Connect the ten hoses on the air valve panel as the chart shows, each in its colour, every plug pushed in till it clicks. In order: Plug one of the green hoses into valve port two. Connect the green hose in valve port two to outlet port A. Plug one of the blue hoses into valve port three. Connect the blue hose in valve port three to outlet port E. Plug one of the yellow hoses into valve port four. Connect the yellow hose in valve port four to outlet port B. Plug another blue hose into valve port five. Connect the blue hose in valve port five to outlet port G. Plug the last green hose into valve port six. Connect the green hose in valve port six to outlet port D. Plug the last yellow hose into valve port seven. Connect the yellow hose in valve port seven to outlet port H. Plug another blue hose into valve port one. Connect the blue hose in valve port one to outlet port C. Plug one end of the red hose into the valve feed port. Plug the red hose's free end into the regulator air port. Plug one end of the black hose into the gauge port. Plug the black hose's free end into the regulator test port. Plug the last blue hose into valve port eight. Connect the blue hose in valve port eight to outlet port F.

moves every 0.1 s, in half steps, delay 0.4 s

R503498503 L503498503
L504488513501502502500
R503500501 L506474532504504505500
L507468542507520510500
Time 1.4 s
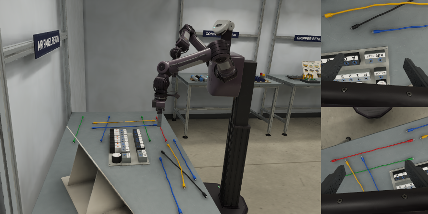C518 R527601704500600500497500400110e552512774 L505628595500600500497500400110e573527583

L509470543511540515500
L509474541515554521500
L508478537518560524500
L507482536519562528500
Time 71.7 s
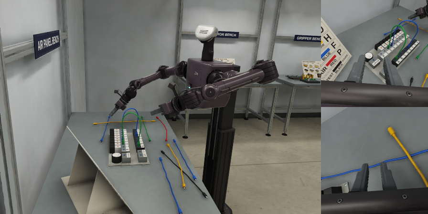C518 R414662712435573479493522597021e514590777 L497599551431547555562500578033e618544544

R475526514
R489516504
hold
hold
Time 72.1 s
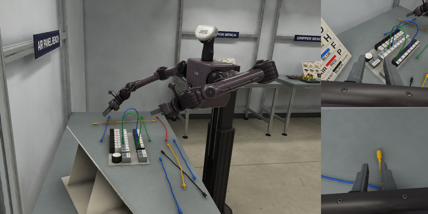C518 R401667721432569475466500594021e512594775 L497599551431547555562500578033e618544544

hold
hold
hold
hold
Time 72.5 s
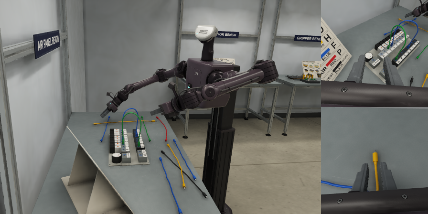C518 R400669722431569475466500594021e511597773 L497599551431547555562500578033e618544544

hold
R503496501
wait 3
R493512498
R484526495501502502500
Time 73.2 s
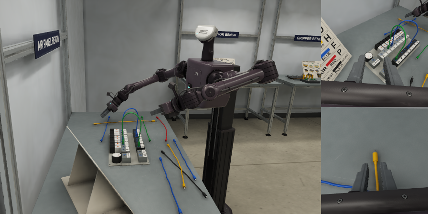C518 R400669722431569475466500594021e511596773 L497599551431547555562500578033e618544544

R478534490
R476534491
R479530492
R481522493
R486516494
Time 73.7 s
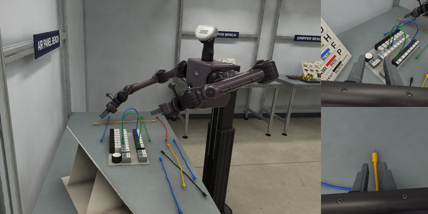C518 R397673721431568476467500594021e509602770 L497599551431547555562500578033e618544544

R488512495
R491510497
R492506496
R496504499
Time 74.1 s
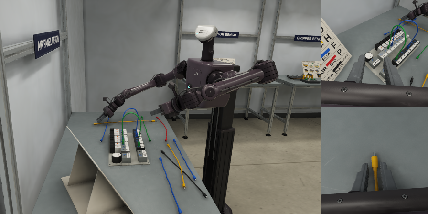C518 R392679719431568476467499594021e506607764 L497599551431547555562500578033e618544544

R497502499
R500500500498502501500
hold
hold
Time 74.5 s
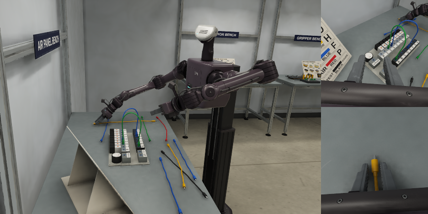C518 R389682718431568476467499594021e504609761 L497599551431547555562500578033e618544544

R501498502500500500479
hold
hold
hold
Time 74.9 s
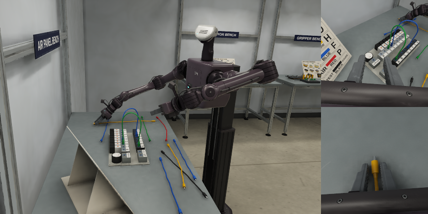C518 R389682718431568476468500595021e504609761 L497599551431547555562500578033e618544544

hold
hold
hold
hold
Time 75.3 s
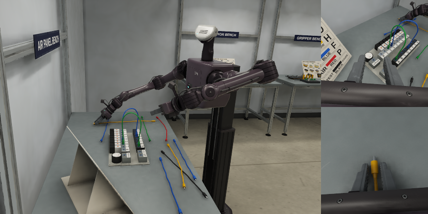C518 R389682718431568476468500595017e504609761 L497599551431547555562500578033e618544544

hold
hold
R511480496
R524462488
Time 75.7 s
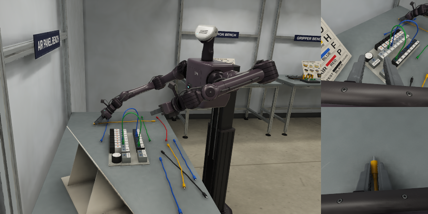C518 R389682718431568476468500595011e504609761 L497599551431547555562500578033e618544544

R541458477498500501500
R558462463493500498500
R571464453484502490500
R577466444474502483500
